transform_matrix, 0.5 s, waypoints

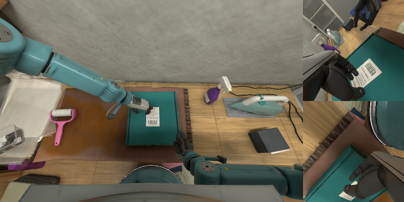R 376 -130 158, 94 7 -34, -35 27 -90, 5, tips 15 33 124, 15 61 125, 6 44 74. L 492 49 145, 1 0 -100, -1 100 0, 30, tips 15 -24 124, 21 -69 126, 4 -70 125. Base. Head 0 65. Camera 285 0 725, 42 0 -91, 0 -100 0
right matrix: -0.023 -0.347 0.937 0.376 -0.961 0.266 0.075 -0.130 -0.275 -0.899 -0.340 0.158; gripper: 0.005; thumb: 0.015 0.033 0.124; index: 0.015 0.061 0.125; middle: 0.006 0.044 0.074
left matrix: -1.000 -0.010 0.007 0.492 -0.010 1.000 -0.003 0.049 -0.007 -0.003 -1.000 0.145; gripper: 0.030; thumb: 0.015 -0.024 0.124; index: 0.021 -0.069 0.126; middle: 0.004 -0.070 0.125
base: 0.000 0.000 0.000
head: 0.002 1.136

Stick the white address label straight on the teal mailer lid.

right matrix: -0.024 -0.348 0.937 0.376 -0.961 0.266 0.074 -0.130 -0.275 -0.899 -0.340 0.158; gripper: 0.006; index: 0.014 0.062 0.125; middle: 0.006 0.044 0.073
left matrix: -1.000 -0.009 0.001 0.467 -0.009 1.000 -0.002 0.101 -0.001 -0.002 -1.000 0.169; thumb: 0.015 -0.025 0.125; index: 0.021 -0.069 0.125; middle: 0.004 -0.071 0.126
head: 0.005 1.136
